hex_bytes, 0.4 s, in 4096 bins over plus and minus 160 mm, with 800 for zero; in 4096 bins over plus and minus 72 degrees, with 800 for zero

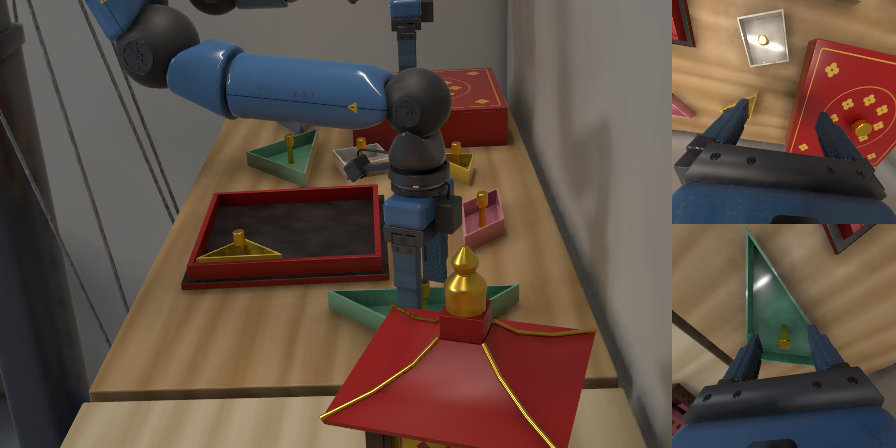R 68 521 988, 0 100 0, 47 0 88, 64. L 95 412 1573, 0 100 0, 5 0 100, 94. Base. Camera 573, -3 40 91, 100 7 0

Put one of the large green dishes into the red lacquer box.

8017FF847802804801FF5800800800800800800000800800800
